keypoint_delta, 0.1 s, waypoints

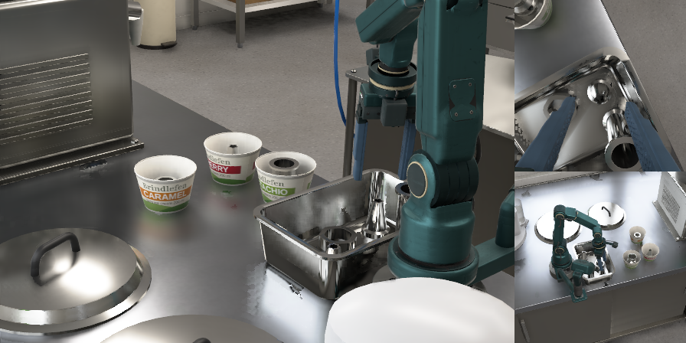R 194 531 1170, -1 99 13, 100 0 8, 57. Camera 640, 1 42 91, 100 -2 0

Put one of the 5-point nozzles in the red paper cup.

R500507500500500500500500501
